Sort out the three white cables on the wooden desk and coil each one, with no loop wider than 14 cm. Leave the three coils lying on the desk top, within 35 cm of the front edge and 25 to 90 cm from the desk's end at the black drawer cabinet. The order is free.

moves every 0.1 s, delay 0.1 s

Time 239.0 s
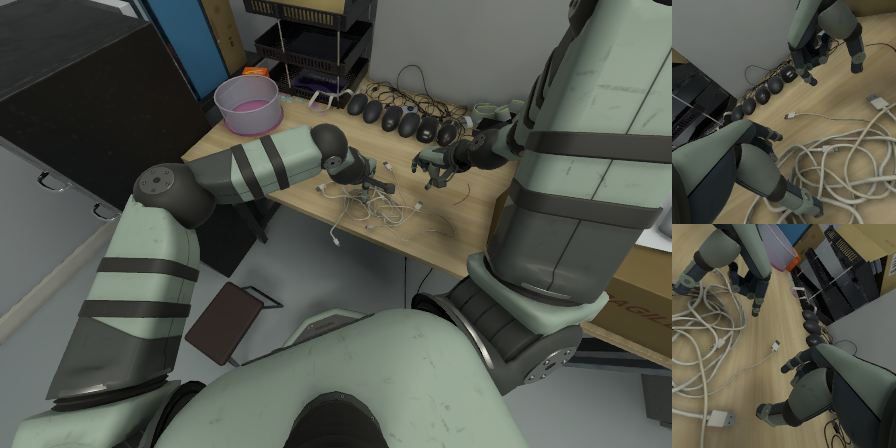C561 R556616349500600501459500591033t512508604i512570605m506537562r492534555e549510299 L522621345518598498470504405060t513511603i513412604m505464562r492466555e445563294

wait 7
Lt500498501i500501500
L500500499499501500500t500492501i500504501
L500501499498502501500t500489497i500507500
L500501499498503501500t500486491i500508495
L500501499498503501500t500488487i500509490
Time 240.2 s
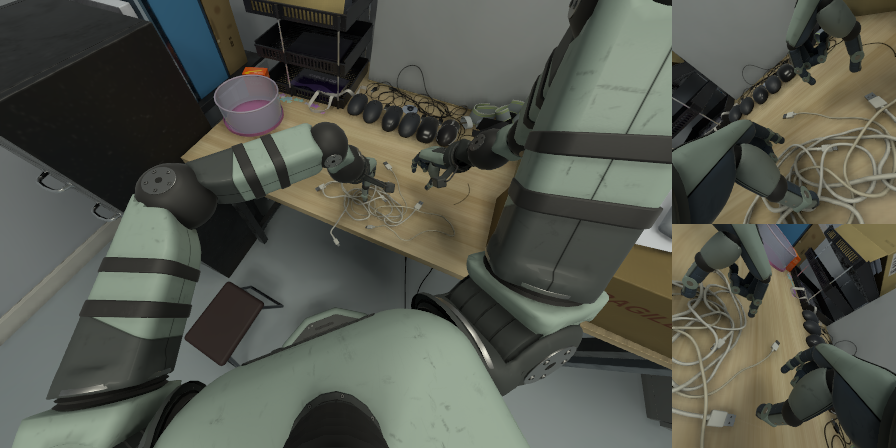C561 R556616349500600501459500591033t512508604i512570605m506537562r492534555e549510299 L522621345517599495467501406044t513499602i513421605m505464562r492466555e445562294

L500501499498503500500t500490489i500509487
L500501498498503500500t500490494i500509490
L500501498498503501500t501489497i501509494
L500501499498503501500t501490499i501510498
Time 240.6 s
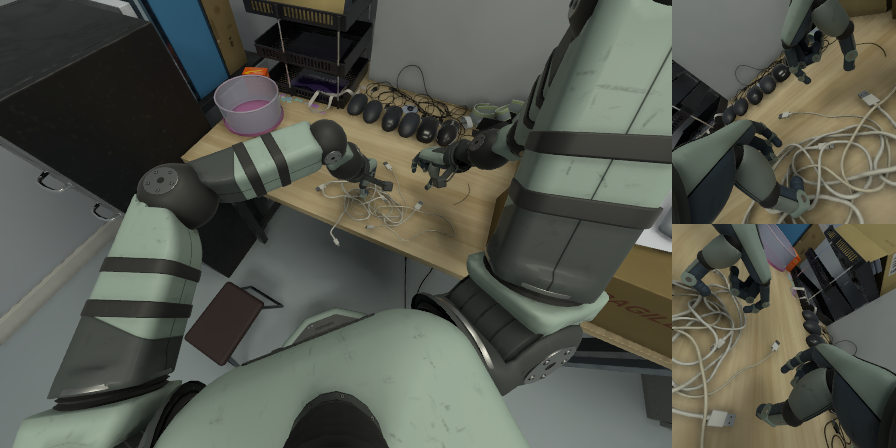C561 R556616349500600501459500591033t512508604i512570605m506537562r492534555e549510299 L522622344516598492464498407028t513488591i513432592m505464562r492466555e446563294

L500501499498502501500t501490500i501510500
L500502499498502501500t501492500i501510500
L500501498498503501500i501505500
L500501498498503500500i501505500
